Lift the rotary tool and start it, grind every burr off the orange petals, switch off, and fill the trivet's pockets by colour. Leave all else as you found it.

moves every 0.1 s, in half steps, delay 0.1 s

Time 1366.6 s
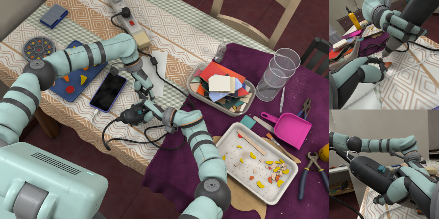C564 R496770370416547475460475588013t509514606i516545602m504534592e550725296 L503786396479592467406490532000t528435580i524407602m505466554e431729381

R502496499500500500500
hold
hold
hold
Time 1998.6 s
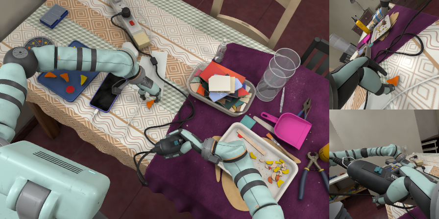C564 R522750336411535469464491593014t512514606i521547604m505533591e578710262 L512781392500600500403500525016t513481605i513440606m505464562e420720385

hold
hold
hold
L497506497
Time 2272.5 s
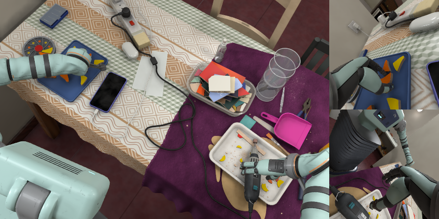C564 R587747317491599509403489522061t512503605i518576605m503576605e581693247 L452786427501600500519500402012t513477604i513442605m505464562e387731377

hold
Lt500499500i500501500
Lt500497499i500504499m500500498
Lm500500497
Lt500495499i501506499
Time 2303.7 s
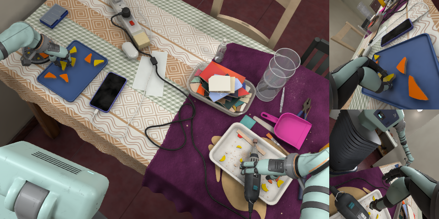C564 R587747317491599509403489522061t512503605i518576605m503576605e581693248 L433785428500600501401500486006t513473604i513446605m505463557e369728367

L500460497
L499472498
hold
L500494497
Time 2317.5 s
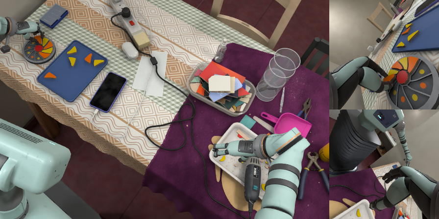C564 R568747329491599509403489522061t512503605i518576605m503576605e562694260 L408783454514598516415520451006t514474605i513448606m505463557e345727376

hold
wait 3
L499496498501504502500
L500496500501508502500
hold
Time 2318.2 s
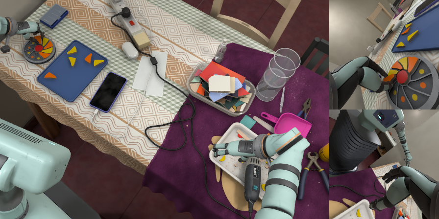C564 R568747329491599509403489522061t512503605i518576605m503576605e562694260 L408783454513598516415520452006t514474605i513448606m505463557e345727376

L499496498
hold
hold
L497500497
L497502497497500500500
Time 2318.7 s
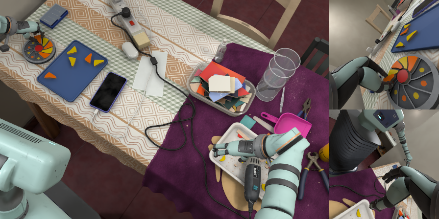C564 R568747329491599509403489522061t512503605i518576605m503576605e562694260 L407783454514598516413520454006t514474605i513448606m505463557e345728376

L499500498
L500498497500500500500
L500498497
hold
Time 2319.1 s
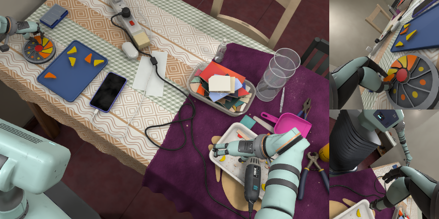C564 R568747329491599509403489522061t512503605i518576605m503576605e562694260 L407784454514598515413519454006t514474605i513448606m505463557e346729376

Lt499495499i500504499m500500501
Lt500498500i500501500m500500501
Lt500501500i500499500m500500499
Li500499500m500500499
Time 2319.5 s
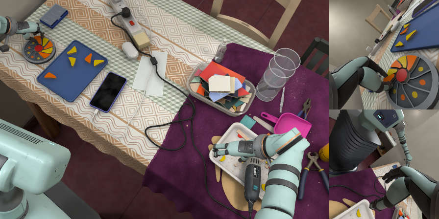C564 R568747329491599509403489522061t512503605i518576605m503576605e562694260 L407784454514598515413519454007t513475605i513448606m505463557e346729376

Lt501502500i500498500
Lt501502500i500497500
Lt501503500i500495500
hold
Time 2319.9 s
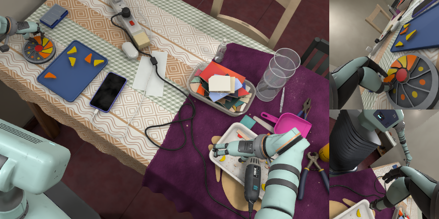C564 R568747329491599509403489522061t512503605i518576605m503576605e562694260 L407784454514598515413519454010t514477605i513446605m505463556e346729376

Li500495500
Lt499500500
Li499499500m500500501
Li500501500m500500503
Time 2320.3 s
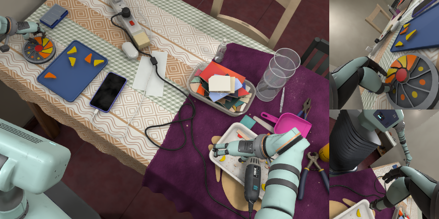C564 R568747329491599509403489522061t512503605i518576605m503576605e562694260 L407784454514598515413519454014t514479605i513441605m505463556e346729376

Li500502500m500500504
Lt499499499i500502500m500500504
Lm500501503
Lm500500502
hold
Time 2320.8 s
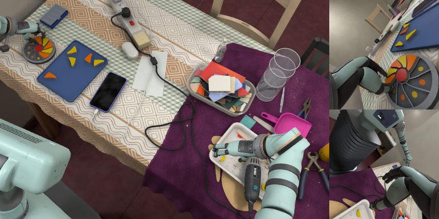C564 R568747329491599509403489522061t512503605i518576605m503576605e562694260 L407784454514598515413519454012t513478604i513443605m506464562e346729376

hold
L500484497
L500472497
L500462497
L499456498
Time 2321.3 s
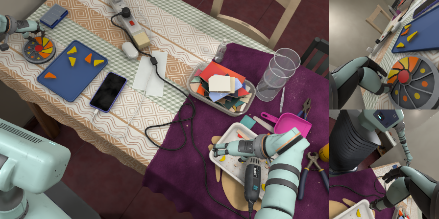C564 R568747329491599509403489522061t512503605i518576605m503576605e562694260 L407780454514598515413519454012t513478604i513443605m506463562e345725376

L499470496
hold
L499496498
hold
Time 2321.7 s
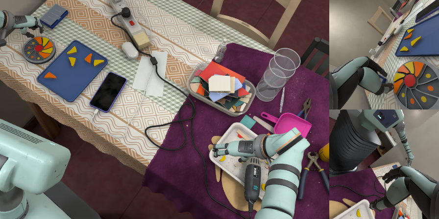C564 R568747329491599509403489522061t512503605i518576605m503576605e562694260 L407776454513598515413519454012t513478604i513443605m506463562e344723376

L502496496
L512496490498504501500
L527498482498512504500
L551500467495520507500
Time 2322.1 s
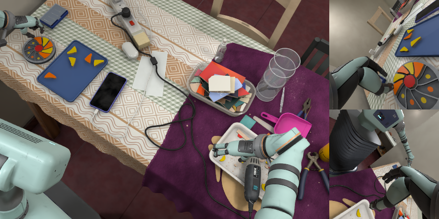C564 R568747329491599509403489522061t512503605i518576605m503576605e562694260 L408776454513598515413519455012t513478604i513443605m506463562e345723377

L572500455493528511500
L584502447492534512500
L590502445490536513500
L587500445490536513500
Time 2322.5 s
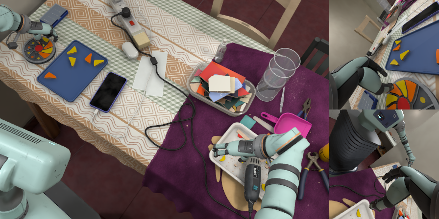C564 R568747329491599509403489522061t512503605i518576605m503576605e562694260 L425777443507600507403509476012t513478604i513443605m506463562e353726383

L578500450492532509500
L560500462494524508500
L537498476497516505500
L515496487
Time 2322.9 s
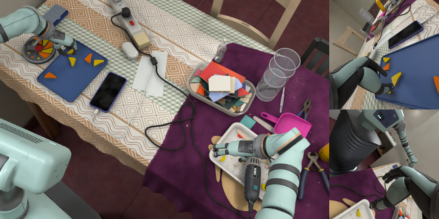C564 R568747329491599509403489522061t512503605i518576605m503576605e562694260 L440778434500600501400500496012t513478604i513443605m506463562e362729388

L503496495
hold
hold
hold
hold
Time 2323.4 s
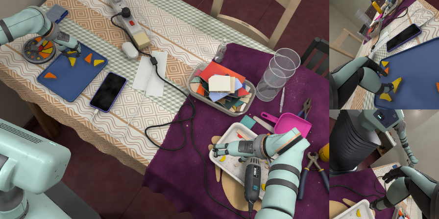C564 R568747329491599509403489522061t512503605i518576605m503576605e562694260 L441778433500600501400500498012t513478604i513443605m506463562e363729388

L497510497499490498500
L496522498499480498500
L496526498500478500500
L496526498500482500500
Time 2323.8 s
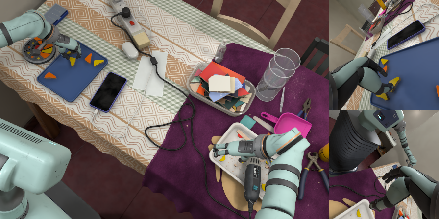C564 R568747329491599509403489522061t512503605i518576605m503576605e562694260 L441782433500600500401500489012t513478604i513443605m506463562e361730387

L499520498
L500512497500498500500
L500504497
hold
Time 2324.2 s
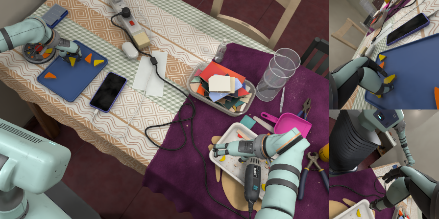C564 R568747329491599509403489522061t512503605i518576605m503576605e562694260 L441786433500600500402500483012t513478604i513443605m506463562e361732386

hold
Lt500498500i500503500
Lt500496500i500505500
Li500505500
Lt500496500i501506500
Lt500499500i500502499
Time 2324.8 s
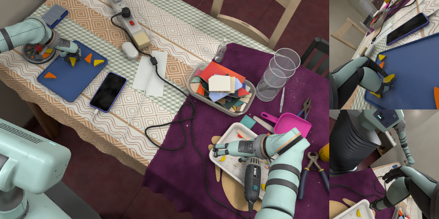C564 R568747329491599509403489522061t512503605i518576605m503576605e562694260 L441786433500600500401500483008t513475604i513447606m506463562e361732386

Lt500497499i501504498m500500499
Lm500500497
Lt500495499i500505499
Lm500500497
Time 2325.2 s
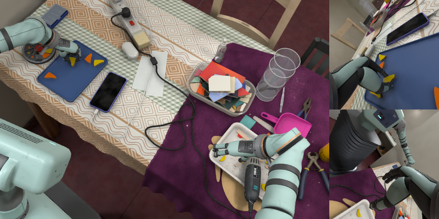C564 R568747329491599509403489522061t512503605i518576605m503576605e562694260 L441786433500600500401500483007t513475604i513448605m506463560e361732386

hold
Li501505499
hold
hold
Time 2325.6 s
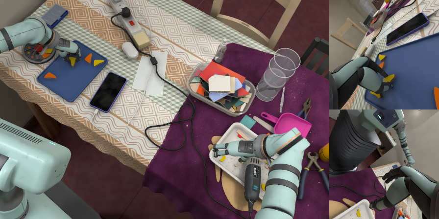C564 R568747329491599509403489522061t512503605i518576605m503576605e562694260 L441786433500600500401500483007t513475604i513448605m506463558e361732386

hold
L499486498
L499476498
L500464497
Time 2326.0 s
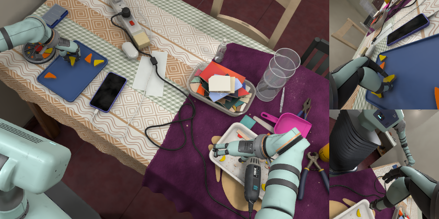C564 R568747329491599509403489522061t512503605i518576605m503576605e562694260 L441785433500600500401500483007t513475604i513448605m506463558e361731386

L500458497t501495499m500500499
L499470498t501494499
hold
Lm500500499
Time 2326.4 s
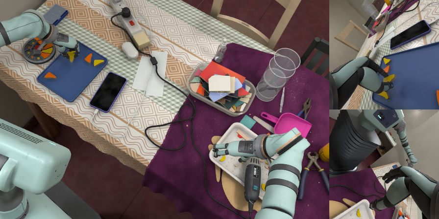C564 R568747329491599509403489522061t512503605i518576605m503576605e562694260 L441779433500600500401500483007t513475605i513448605m506463557e360727387

hold
L497496500500498500500
L487496503502490499500
L474496509504482499500e481482493
L456496516506468498500
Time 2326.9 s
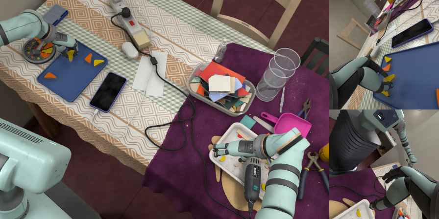C564 R568747329491599509403489522061t512503605i518576605m503576605e562694260 L439779434501600500403501478006t513474605i513448606m506463557e359727386

L441494524509456495500
L434494527510452497500
L432494529510450497500
L435496529510450497500
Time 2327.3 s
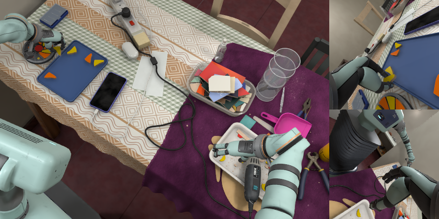C564 R568747329491599509403489522061t512503605i518576605m503576605e562694260 L426778440502600507415505448006t513474605i513448606m506463557e350718382

L435496529510452497500
L435494529510450497500
L435494529512450495500
L440498525510454497500
